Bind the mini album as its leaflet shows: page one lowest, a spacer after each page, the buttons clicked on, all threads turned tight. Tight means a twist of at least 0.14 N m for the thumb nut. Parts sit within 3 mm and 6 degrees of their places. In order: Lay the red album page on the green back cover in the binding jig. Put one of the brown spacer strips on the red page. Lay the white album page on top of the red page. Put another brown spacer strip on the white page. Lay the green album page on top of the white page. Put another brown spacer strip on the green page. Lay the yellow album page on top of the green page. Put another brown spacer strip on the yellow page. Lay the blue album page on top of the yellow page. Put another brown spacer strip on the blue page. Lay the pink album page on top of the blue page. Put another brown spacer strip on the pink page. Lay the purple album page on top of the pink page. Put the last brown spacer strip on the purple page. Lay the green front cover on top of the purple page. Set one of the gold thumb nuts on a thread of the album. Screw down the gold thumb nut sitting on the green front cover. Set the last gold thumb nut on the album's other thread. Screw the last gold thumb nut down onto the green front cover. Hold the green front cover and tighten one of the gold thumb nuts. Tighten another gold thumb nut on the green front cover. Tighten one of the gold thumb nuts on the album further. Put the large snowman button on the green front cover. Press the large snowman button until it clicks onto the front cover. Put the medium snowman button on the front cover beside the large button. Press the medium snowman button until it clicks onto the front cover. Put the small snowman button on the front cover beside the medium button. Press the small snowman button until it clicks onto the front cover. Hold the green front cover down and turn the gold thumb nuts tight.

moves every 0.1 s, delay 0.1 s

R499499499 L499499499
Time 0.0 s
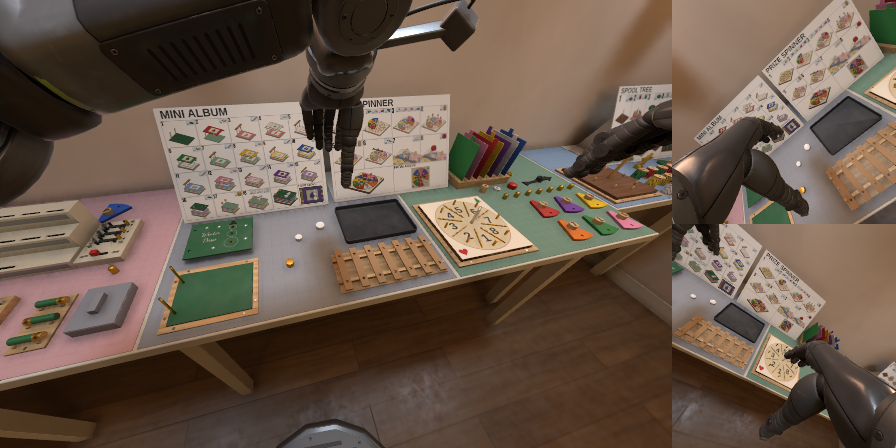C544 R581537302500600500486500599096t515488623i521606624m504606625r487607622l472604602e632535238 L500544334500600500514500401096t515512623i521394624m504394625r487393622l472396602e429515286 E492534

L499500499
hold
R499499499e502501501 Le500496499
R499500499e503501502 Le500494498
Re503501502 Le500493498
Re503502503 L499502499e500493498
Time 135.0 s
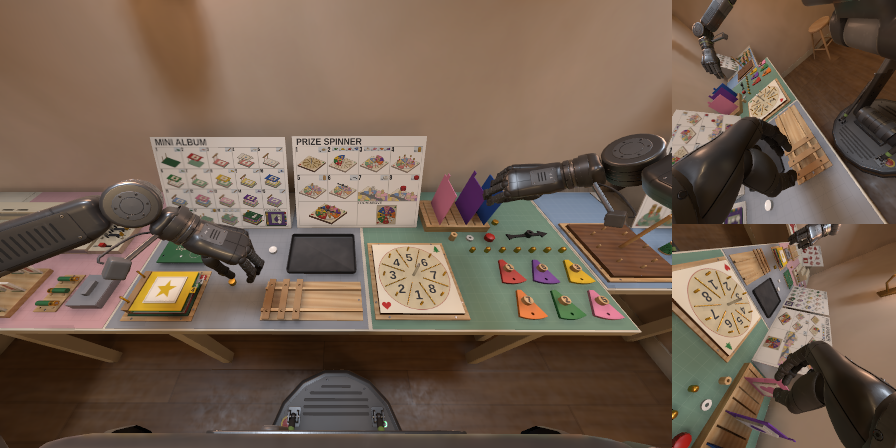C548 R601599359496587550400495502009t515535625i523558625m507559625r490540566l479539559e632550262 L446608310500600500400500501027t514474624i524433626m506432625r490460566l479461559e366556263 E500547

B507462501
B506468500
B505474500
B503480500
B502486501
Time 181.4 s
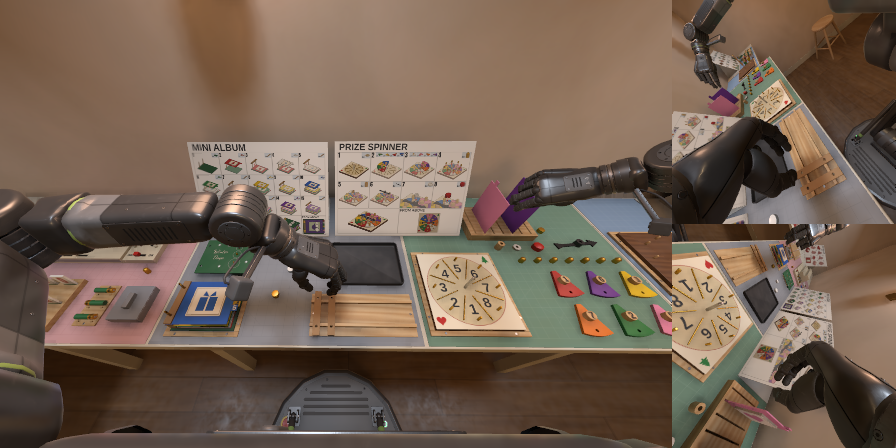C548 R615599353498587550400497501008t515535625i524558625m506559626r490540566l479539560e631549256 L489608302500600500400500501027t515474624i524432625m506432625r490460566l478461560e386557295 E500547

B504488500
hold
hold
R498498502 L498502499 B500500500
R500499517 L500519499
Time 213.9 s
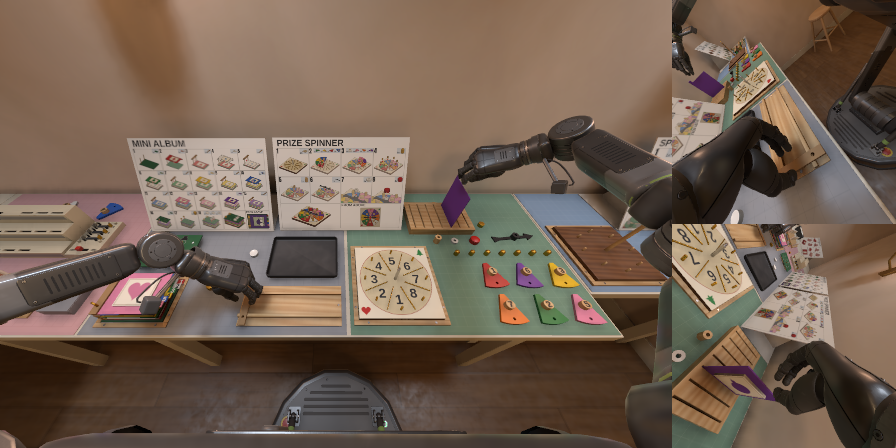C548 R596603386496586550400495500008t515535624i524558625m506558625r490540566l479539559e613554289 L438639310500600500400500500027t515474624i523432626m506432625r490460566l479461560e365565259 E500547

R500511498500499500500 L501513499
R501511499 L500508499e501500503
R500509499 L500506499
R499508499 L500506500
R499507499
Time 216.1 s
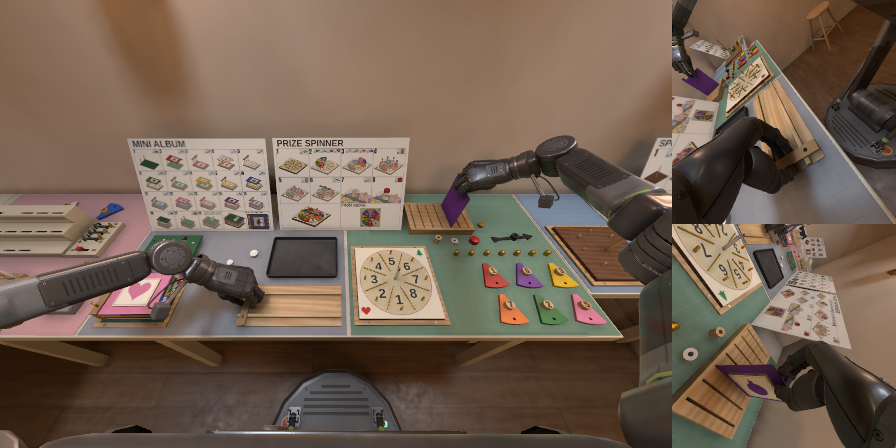C548 R596614385495586550400495500000t515540624i523554625m507554625r490540564l479539558e612560290 L438646310500600500400500501014t515468624i524440625m507439625r491460563l479461558e366567262 E500547

Rt501513495r500500497l501500498 Lt502488497i499507498m499506498
Rl500500498 Lt502489497r499500497l500500498
Rr500500497l500500498 Lt501490497i499505498m500504498r499500497l500500498
Lt501492498m500503499l500500498
R500497499 L500498499t501493498i499504499r500499498l500499498
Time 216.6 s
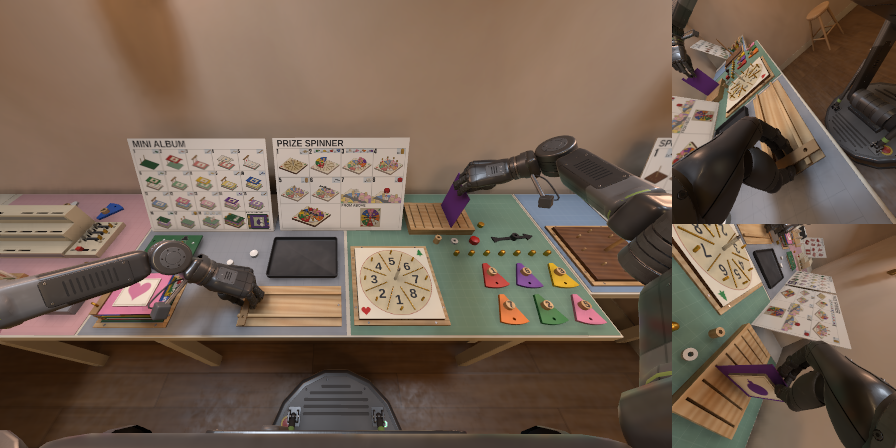C548 R596614385495587550400495500000t515541624i524553625m506554625r490540560l479539554e612560290 L438646310500600500400500501014t515468624i524440625m506439625r490460559l479460554e366567262 E500547

R500489499i498494497r500501498l500501498 L500488499
R500481499 L500478499r500498499l500499499
R500478496 L502474502500499500500
R500480490r499501499l500501499 L505474505500497500500t501494499m500503499
R500485474 L512473513500494500500
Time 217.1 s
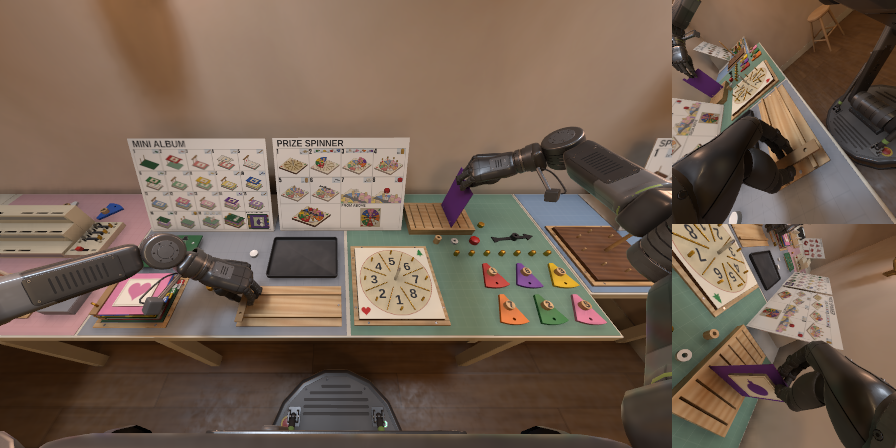C548 R596607384495586550400495500000t515541623i523553625m506554625r491541557l479541552e615557288 L439637311500600500400500499014t515468624i523439626m506439625r490458557l478459552e365564260 E500547

R500492457 L519472521500491500500i500504499m500502499
R501495448r500501499e533493450 L526472528500489500500t500495498i500503499r500499501l500500501
R499497447498502501500e527492450 L529473532500487500500t500496498i500502499m500501499r500500502
R493498452492508501500 L529476533500486500500t500497499m500501500l501501502e515495532
R487498459485514500500 L529476533500486500500t501495499r500501502l501501502
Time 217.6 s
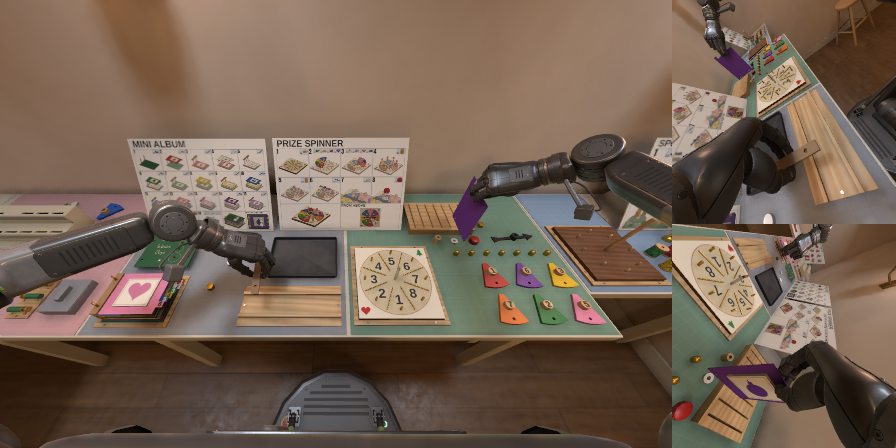C548 R596604361497588548400495503000t515541623i523553625m506554625r490542556l478541551e630553263 L451623325500600500402500480015t515469624i524440625m506439625r490458558l478459553e370563274 E500547

R481497474479520500500 L528476533500486500500t501490498i499505499m500504499
R478498487475525501500 L528476533500487500500t502485496i499507498m499507497r500500499l500500499
R476499495472528501500 L528475534501486500500t502486496r500499498
R477500499471528500500 L526477531501487500500t502488497r500499497l500499498
R477500500472529500500e485487531 L517485519500492499500t501491497i499506498m500505498l500499498
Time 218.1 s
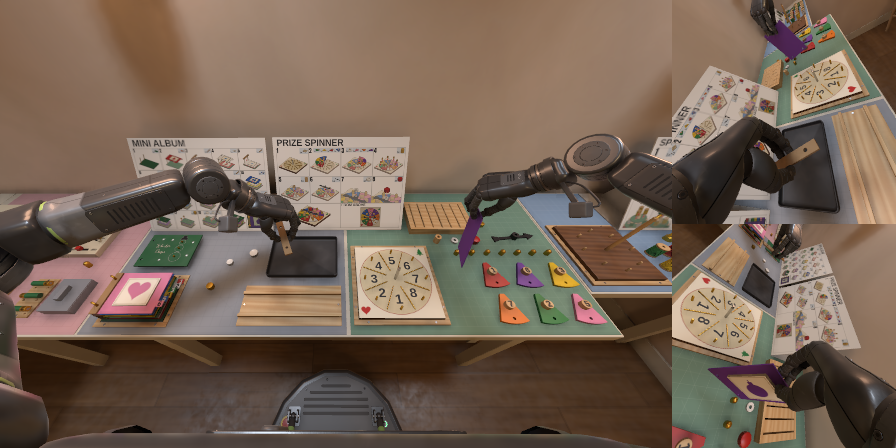C548 R586604349508600505411505545000t515541623i523553625m506554625r490542556l478541551e628549268 L467610343500600500410500455014t515468624i524440626m506439625r490458558l478460553e383559291 E500547

R477500499473529500500e484487530 Lt501492498r499499498
R477500498473528500500e482489530 Lt501493498i499505499m500503499
R478502497472528500500 L498501497501500500500i499504499
R479501498472528500500 Lm500503499
R480502498473528500500 Lt501494499r500500501l501500501
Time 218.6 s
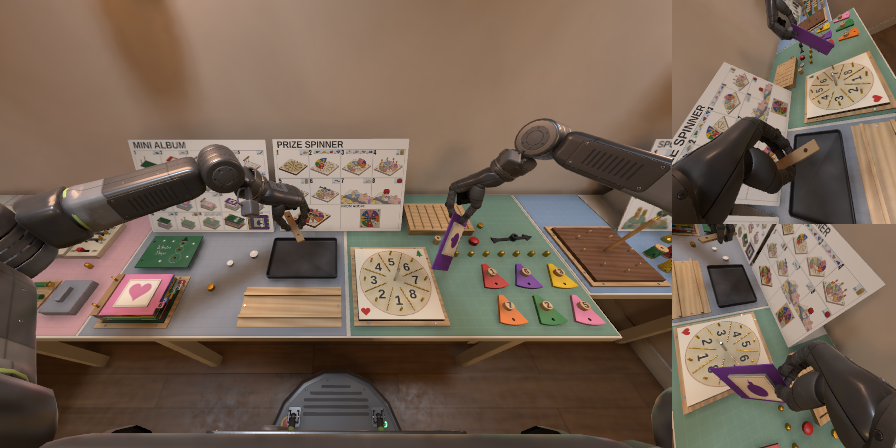C548 R575605348499590457440533572000t515541623i523553625m506554625r490542556l478541551e620546280 L470609346500600500413500451014t515469624i524440626m506439625r490457556l478459551e384559292 E500547

R481503497473528499500
R481503496472528499500e482500520 Li499503499m500502499r500501502
R481503496473528500500e484502517 Lt501495498r500501502l500501501
R481502495473528500500e487504513 Lt501496499i500502499m500501500r500501502l500501502
R481502494473528500500 Lr500501503l500501502
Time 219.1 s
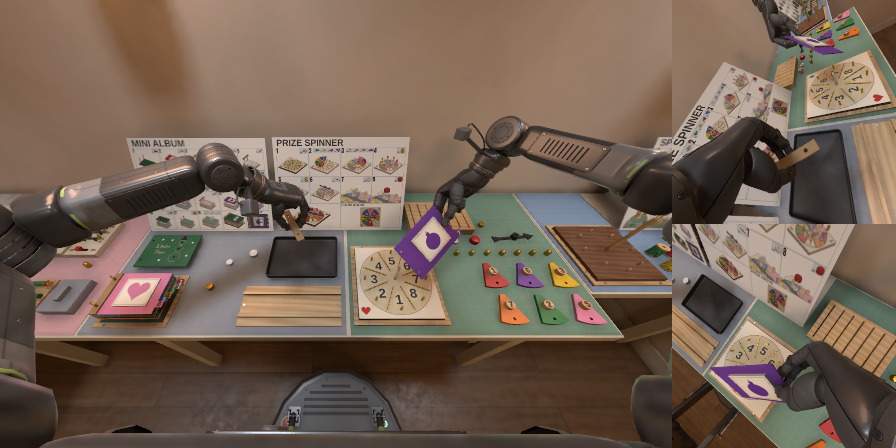C548 R562605344462555425482575564000t515541623i523554625m506554625r490542556l478541551e610545292 L470608346500600500413500451015t515469624i523440626m506439625r490458559l478459553e384559291 E500547

R481504494473528500500 Lt500494499i500503499m500502499
R481504493473528500500 Lt501491498i499505499m500504498r500499500l501500500
R481504492472528500500 Lr500499498l501499498
R481503491472528500500e504514497 L499499499t501492498m500503499
R482503492474526500500e508519492 Lt501493498i499504499r500499498
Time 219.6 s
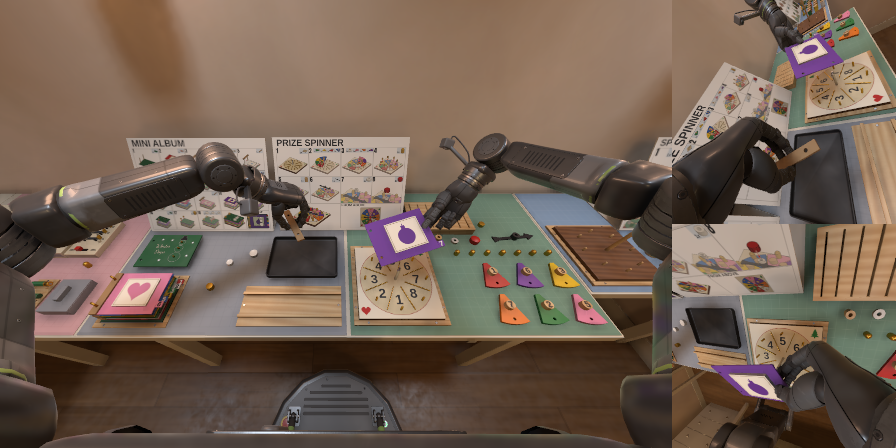C548 R552606342428521434504597526000t515541623i523554625m506554625r490542556l478541551e608550294 L470608346500600500413500451014t515469624i524440626m506439625r490458560l479460554e384559291 E500547

R489501495484516500500e506515494 Lt501494499m500502500r500500499
R496499498495506500500e502504498 Lt500495499i500503499r500500501l500500501
R499498499e501501499 Lt500496499m500502499l500501502
R500499499500500500500e500501500 Lt500497499i500502499m500501499r500501502
Lt501497499r500501502l501501502
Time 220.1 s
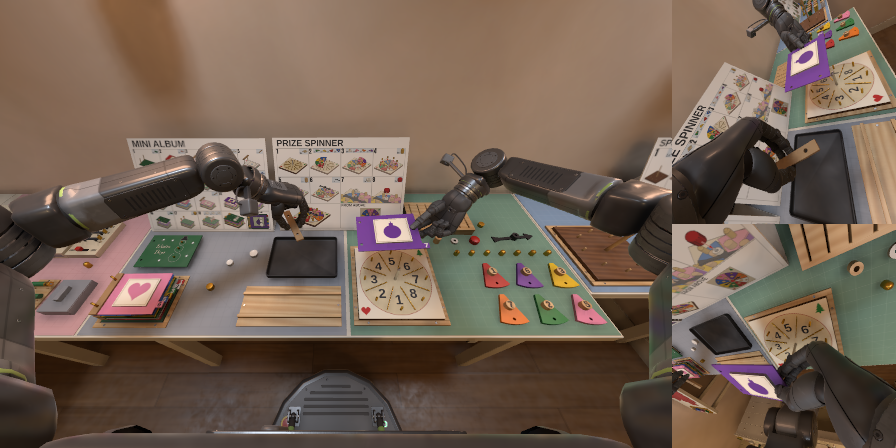C548 R546607341413506451507600500000t515541623i523554625m506554625r490542556l478541551e611555292 L470608346500600500413500451015t515469625i524440626m507439625r490458559l478460554e384559292 E500547

Lr500501502l501500502
Lt501494498i499503499m500502499r500500502
Lt501492498i499504499m499503499r500500499l500499500 B499504500
Lt501490498i499505499m499504499r500499497l500500498 B498510500
Rt501512496i498493497r500501499 Lt501488497i499506498m499505498 B497517500
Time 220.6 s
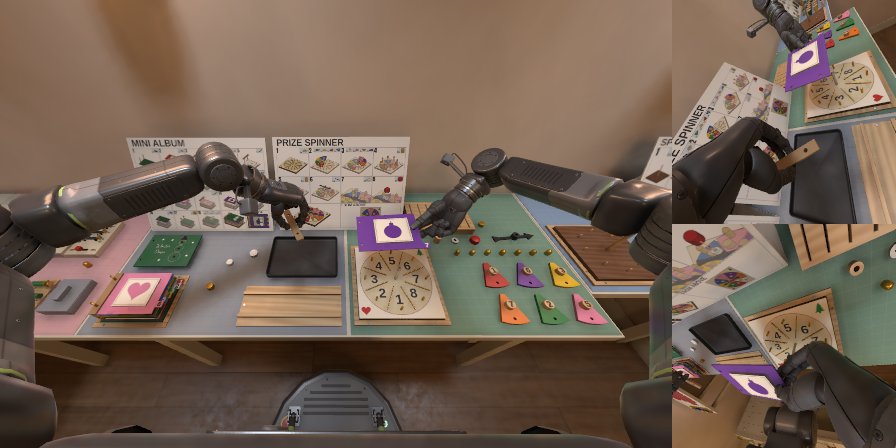C548 R546607341413506451507600499000t515541623i523554625m506554625r490542556l478541551e609555291 L470607346500600500413500451015t515469624i524440626m506439625r490459561l479460556e382559291 E500547

Li499507498m500506498r500499497l500499498 B496524500
Lt501491497i499506498m500504498r500499497l500499498 B494532500
Lt501493498i499505499m500503499l500499498 B493538500
Lt501494498i499504499 B492543500
Lt501494499m500502499r500500501 B491548500
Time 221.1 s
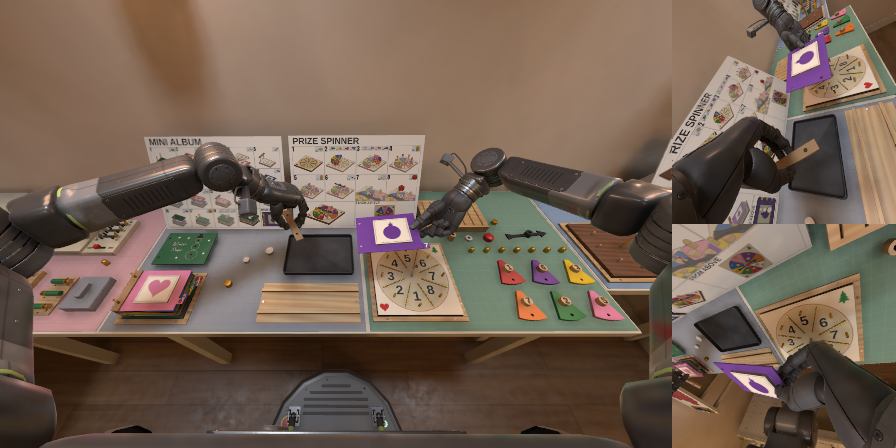C548 R546606341413506451507600500000t515540624i523553625m506553625r490543556l478541551e610555292 L469607346500600500413500451014t515468624i524440626m506439625r490458557l478459552e383559291 E500547

Li500503499l501501501 B490553500
Lt501495499r500501502 B489557500
L499499499l501501502 B488562500
Lt500496499m500501500r500501502 B488565500
Li499502499l500500502 B488567500
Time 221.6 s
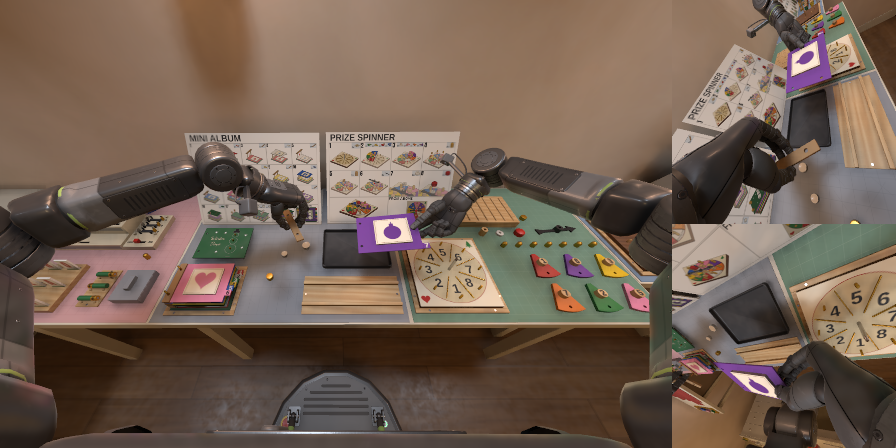C548 R546607341413506451507600500000t515540624i523553625m506553625r490543556l478541551e606555291 L470607346500600500413500451015t515469624i524440626m506439625r490459559l479460553e379559291 E500547

Lt500496499r500500502 B488567500
Lt501497499l500500502 B487569500
Lt501496499r500500502 B487569500
Lt501494499i500503499m500503499r500500501 B487568500
Lt501492498i500504499m500504499r499500499l500500499 B487566500
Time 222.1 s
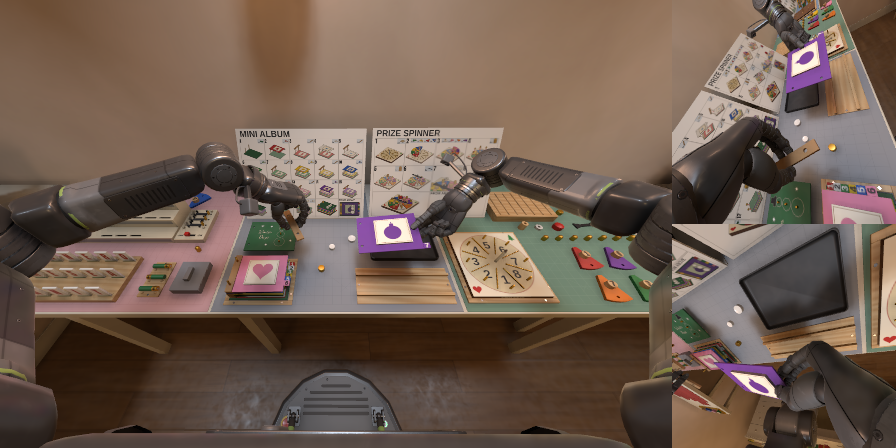C548 R546606341413506451507600500000t515540624i523553625m506553625r490543556l478541551e610555292 L470608346500600500413500451015t515469624i523440625m506438626r490459561l479460556e384559291 E500547

Lt501491498i500505499r499500497l500500498 B488564499
Lt501492498 B489561499
Rt500513495 Lt501494498i499504499m500503498r500499498l500499498 B489557500
Lt501495499i499503499m500502499 B490553500
Lt500496499r500500501l501500500 B491548500
